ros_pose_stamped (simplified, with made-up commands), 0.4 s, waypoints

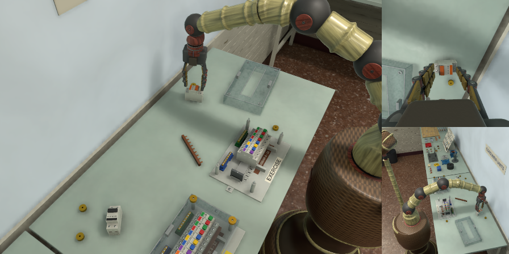R 766 -164 99, 0 0 -100, 99 15 0, 62. Base. Camera 421 829 975, 23 -63 -74, -94 -34 0
pose: {position: {x: 0.7655, y: -0.1639, z: 0.0991}, orientation: {x: 0.652, y: 0.759, z: 0.001, w: 0.002}}
gripper: {position: 0.0620}
base: {forward: 0.0000, left: 0.0000, turn_left: 0.000}

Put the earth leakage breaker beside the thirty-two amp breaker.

pose: {position: {x: 0.7660, y: -0.1634, z: 0.0719}, orientation: {x: 0.652, y: 0.759, z: 0.001, w: 0.002}}
gripper: {position: 0.0330}
base: {forward: -0.0002, left: -0.0006, turn_left: 0.000}
